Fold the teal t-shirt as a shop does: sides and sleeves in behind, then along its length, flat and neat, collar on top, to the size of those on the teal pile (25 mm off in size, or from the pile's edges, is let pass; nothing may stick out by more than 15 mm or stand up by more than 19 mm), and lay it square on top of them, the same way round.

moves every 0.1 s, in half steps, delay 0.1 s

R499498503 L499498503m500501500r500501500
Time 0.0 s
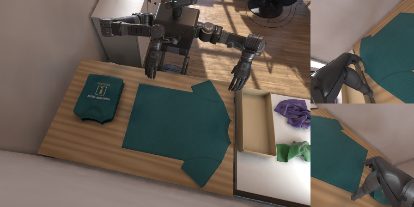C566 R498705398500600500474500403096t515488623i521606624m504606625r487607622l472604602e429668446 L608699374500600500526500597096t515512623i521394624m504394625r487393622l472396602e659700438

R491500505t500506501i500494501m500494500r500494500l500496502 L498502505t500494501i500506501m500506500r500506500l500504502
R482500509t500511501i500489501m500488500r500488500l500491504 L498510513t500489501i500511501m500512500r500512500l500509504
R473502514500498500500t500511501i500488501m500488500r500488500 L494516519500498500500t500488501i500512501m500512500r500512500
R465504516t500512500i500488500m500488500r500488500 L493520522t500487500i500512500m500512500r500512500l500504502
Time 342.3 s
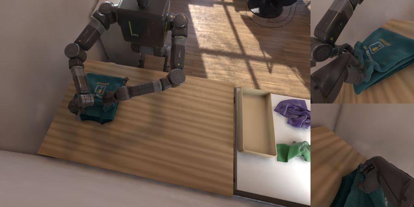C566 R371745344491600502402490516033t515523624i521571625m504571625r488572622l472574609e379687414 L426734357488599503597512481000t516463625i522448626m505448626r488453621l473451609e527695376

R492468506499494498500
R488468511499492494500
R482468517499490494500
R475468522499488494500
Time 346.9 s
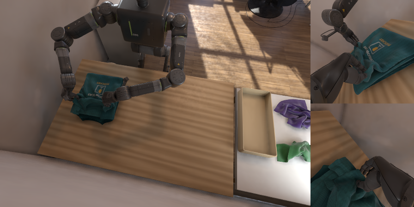C566 R360745365521598502403521492023t515527624i521565625m504565625r488564622l472568609e353684443 L426734357488599503597512481000t516463625i522448626m505448626r488453621l473451609e527695376

R505496502t500504500i500495500m500495500r500494500l500495500
R505496502t500504500i500495500m500495500r500494500l500495500
R507496501t500505500i500495500m500495500r500494500l500495500
R506496503t500505500i500494500m500495500r500494500l500495500
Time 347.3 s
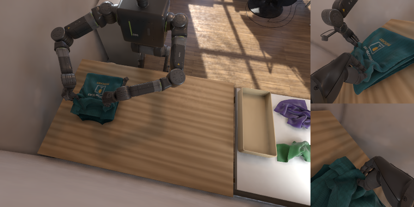C566 R361745365521598502403521492012t515532624i521559626m504559625r488557622l472561609e353684443 L426734357488599503597512481000t516463625i522448626m505448626r488453621l473451609e527695376

R506496503t500505500i500494500m500495500r500494499l500495500
Rt500505500i500494500m500494500r500494499l500495500
Rt500506500i500493499m500494500l500495500
Rt500507499i500493498m500494499l500495500
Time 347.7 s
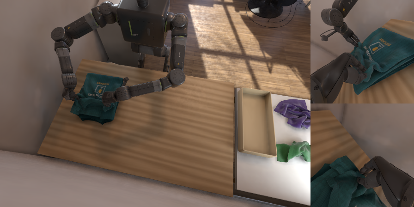C566 R362744366521598502403521492003t515536625i521554626m504554626r488549621l472555609e353684443 L426734357488599503597512481000t516463625i522448626m505448626r488453621l473451609e527695376

Rt500506499i500495499m500497499l500495500
Rt501520493i499488496m501493497
Rt503533486i498481492m501490495
Rt505542478i497477489m501487493
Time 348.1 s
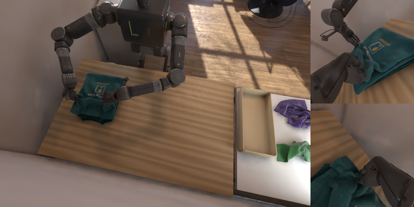C566 R362744366521598502403521492001t515535626i522551626m504552627r488547621l472549609e353684442 L426734357488599503597512481000t516463625i522448626m505448626r488453621l473451609e527695376

hold
hold
hold
Ri497476488
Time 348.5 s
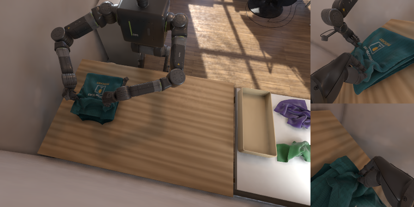C566 R362744366521598502403521492000t515538625i521552626m502550626r488547621l472549609e353684442 L426734357488599503597512481000t516463625i522448626m505448626r488453621l473451609e527695376

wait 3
R501494502t505538480 L504500507
R502490504 L504502512
R503486505 L503506514e504500500
R503484505 L504508516e504500500
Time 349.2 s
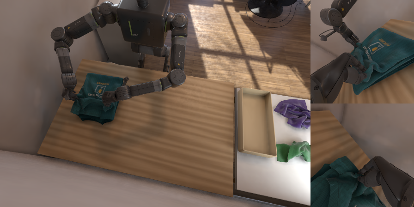C566 R362744366521598502403521492000t515540625i523553626m502549626r488547621l472549609e353684443 L426734358488599503597512481000t516463625i522448626m505448626r488453621l473451609e527696376

R503482505 L503510514
R503482505 L502512512
R501482506 L502514508
R501482506 L503514505
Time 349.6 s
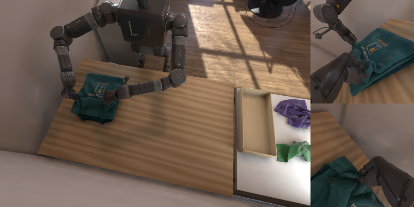C566 R362740367521598502403521492000t515540625i523553626m502549626r488547621l472549609e352683444 L426737361488599503597512481000t516463625i522448626m505448626r488453621l473451609e529697376

R501482506 L502516504
R503484505 L502516504
R503486505 L502516504
R502488504 L502512504
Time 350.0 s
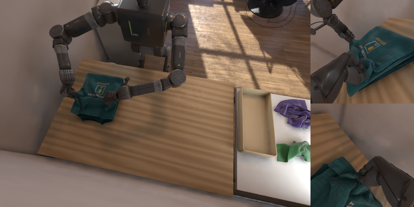C566 R362738368521598502403521492000t515540625i523553626m502549626r488547621l472549609e352682444 L426741361488599503597512481000t516463625i522448626m505448626r488453621l473451609e529699377

hold
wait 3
R504496503
hold
hold
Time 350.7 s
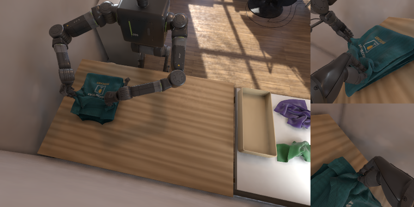C566 R362737368521598502403521492000t516540625i523553626m502549626r488547621l472549609e352681445 L426742362488599503597512481000t516463625i522448626m505448626r488453621l473451609e529699377

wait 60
Lt504467483i497519491m499510494r499498501l499498500
Lt501486493i499504497m499498497r499489501l497490501
Lt500507499i499488500m499490498r500484501l499482501
Lt499514500i499484500m500484500r500482500l501480500
Lt499517501i499482499m500484500r501488499l502488499
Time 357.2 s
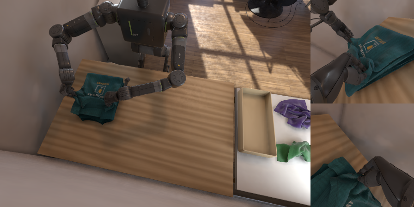C566 R362736368521598502403521492000t515540625i523553626m502549626r488547621l472549609e352681445 L426742362488599503597512481003t515462623i522445626m504444625r487444622l470442610e529699377

Lt500510501i499490500m500491501r500492499l501494499
Lt500503500i500497500m500498500
Lt500499500i500501500
hold
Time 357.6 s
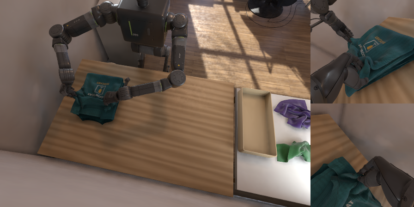C566 R362736368521598502403521492000t515540625i523553626m502549626r488547621l472549609e352681445 L426742362488599503597512481033t515477624i521429626m504430625r487431621l472429609e529699377

hold
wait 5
L503488501
L503476501
L503468501
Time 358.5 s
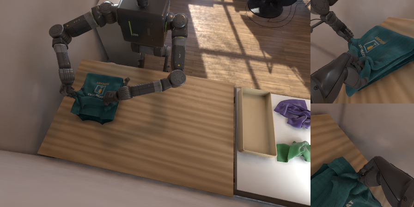C566 R362736368521598502403521492000t515540625i523553626m502549626r488547621l472549609e352681445 L426741362488599503597512481030t515476624i521431625m504430625r487430621l472429609e529699377

L502466499
L502468499
L499474498
L494484494496498500500
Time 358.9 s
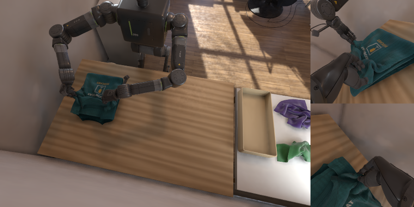C566 R362736368521598502403521492000t515540625i523553626m502549626r488547621l472549609e352681445 L426735361488599503597512481030t515476624i521431625m504430625r487430621l472429609e529696376

L490490485492494498500
L483494477491492496500
L476494467491492496500
L471494466492492498500e456478498
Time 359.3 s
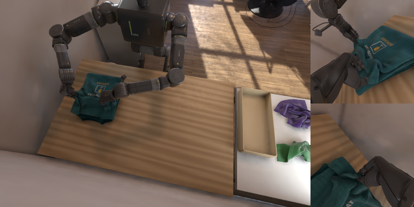C566 R362736368521598502403521492000t515540625i523553626m502549626r488547621l472549609e352681445 L423733357491600497598509484030t515476624i521431625m504430625r487430621l472429609e526694375

L467494463491492496500
L471496466491492496500
L473500471491492496500
L478504475492492498500
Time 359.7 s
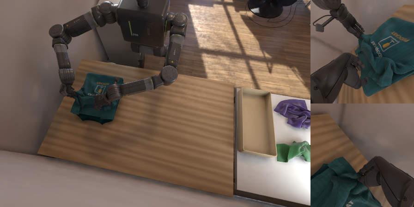C566 R362737368521598502403521492000t515540625i523553626m502549626r488547621l472549609e352681445 L416733349494599491599505490030t515476624i521431625m504430625r487430621l472429609e516689376

L480510479492492498500
L481516481492492498500
L482520483492492498500e468490508
L484520486495492498500e470486507
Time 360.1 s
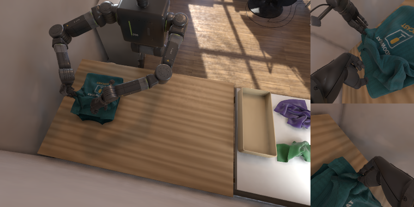C566 R362736368521598502403521492000t515540625i523553626m502549626r488547621l472549609e352681445 L411736344497599485600502495030t515476624i521431625m504430625r487430621l472429609e509688378

L486518487495494498500e471492509
L490518489495494498500
L492516493
L496508497497498499500
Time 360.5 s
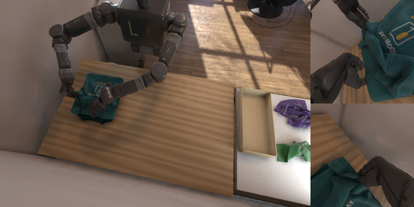C566 R362736368521598502403521492000t515540625i523553626m502549626r488547621l472549609e352681445 L408741340500598482600500500030t515476624i521431625m504430625r487430621l472429609e503687379

hold
hold
hold
L503502501
L503506501500498500500
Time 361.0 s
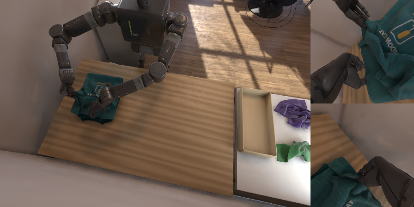C566 R362736368521598502403521492000t515540625i523553626m502549626r488547621l472549609e352681445 L407741340500598481600500501030t515476624i521431625m504430625r487430621l472429609e502687380

L504510500501498497500
L504512500
L504514500
L504514500499500498500
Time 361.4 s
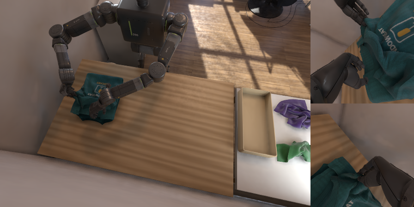C566 R362736368521598502403521492000t515540625i523553626m502549626r488547621l472549609e352681445 L408744340502598481600499501030t515476624i521431625m504430625r487430621l472429609e501688381

L504514500
L503514501499500498500
L504512500
L504508500499500498500
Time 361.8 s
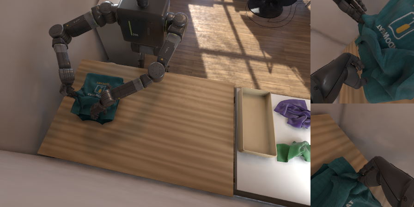C566 R362736368521598502403521492000t515540625i523553626m502549626r488547621l472549609e352681445 L408748339503598481600497501030t515476624i521431625m504430625r487430621l472429609e499690382

hold
hold
L503498501
hold
Lt500498500i500502500m500503500r500502500l501503500
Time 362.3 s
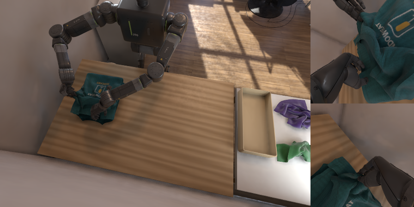C566 R362736368521598502403521492000t515540625i523553626m502549626r488547621l472549609e352681445 L408749339504598481600497501030t515475624i521431625m504430625r487430621l472429609e499690382

Lt500495500i500504500m500505500r500505500l501505500
L501498502i500504500m500505500l500505500
L499498503t500496500i500505500m500505500r500505500l500505500
L499498503t500496500i500505500m500505500r500505500l500505500
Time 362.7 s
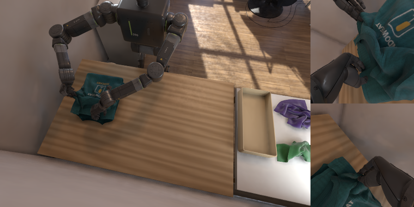C566 R362736368521598502403521492000t515540625i523553626m502549626r488547621l472549609e352681445 L408749339504598481600497502022t515472624i521434625m504435625r487434621l472433609e499690382

L499498503t500496500i500505500m500505500r500505500l500505500
Lt500496500i500506500m500505500r500505500l500505500
L501498502t500495500i500506500m500505500r500505500l500505500
L501498502t500495500i500506500m500505500r500505500l500505500
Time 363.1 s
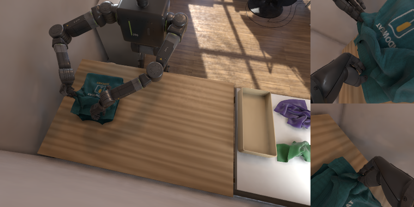C566 R362736368521598502403521492000t515540625i523553626m502549626r488547621l472549609e352681445 L407749339504598481600497501013t515468625i521439626m504441625r487441621l472440609e498690383

L498498501t500494500i500507500m500505500r500505500l500505500
Lt500494500i500507500m500506500r500505500l500505500
Lt500493500i500508499m500506500r500505500l500506500
Lt500493500i500509498m500506500r500505500l500506500
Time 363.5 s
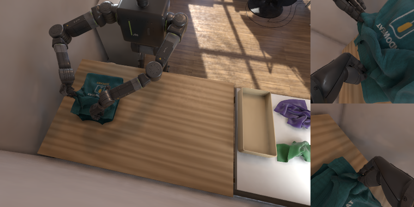C566 R362736368521598502403521492000t515540625i523553626m502549626r488547621l472549609e352681445 L406749339504598481600497501002t515463625i521445627m504448626r487447622l472446609e497690383

Lt500492499m500505499r500505500
Lt500492499r500504500
Lt501483494i499510496m501504498
Lt503471486i498517493m501507496
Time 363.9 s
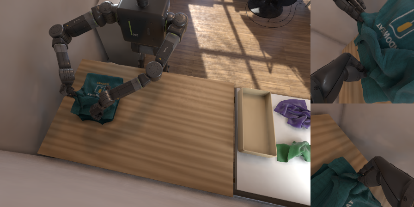C566 R362736368521598502403521492000t515540625i523553626m502549626r488547621l472549609e352681445 L407749339504598481600496502000t515459626i522450626m504453626r487452622l472451609e497690383

Lt505460479i497522489m501511494
Lm501511494
hold
hold
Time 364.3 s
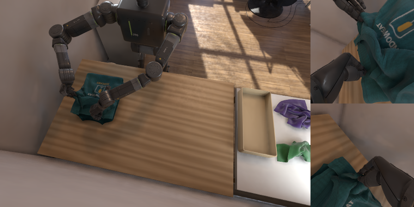C566 R362736368521598502403521492000t515540625i523553626m502549626r488547621l472549609e352681445 L407749339504598481600496502000t514453624i521450625m505452626r487453622l472451609e497690383

hold
L502496504
L499494503
L497492504
L497490504
L497490504
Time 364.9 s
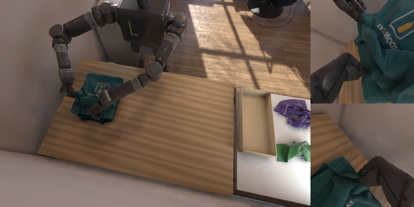C566 R362736368521598502403521492000t515540625i523553626m502549626r488547621l472549609e352681445 L406748339504598481600496501000t513453624i522450625m505452626r487453622l472451609e496690383

L496490502
L496492502
L499494503
hold
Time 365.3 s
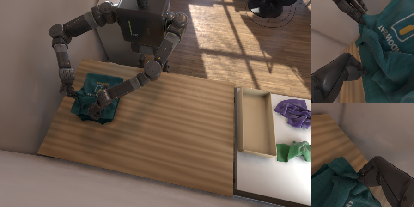C566 R362736368521598502403521492000t515540625i523553626m502549626r488547621l472549609e352681445 L405747339504598481600496502000t513453624i522450625m505452626r487453622l472451609e495689384

L504496503t502504500i499499500m499498499r500496500l500496500
hold
hold
Lt502491497i500506498m500502499
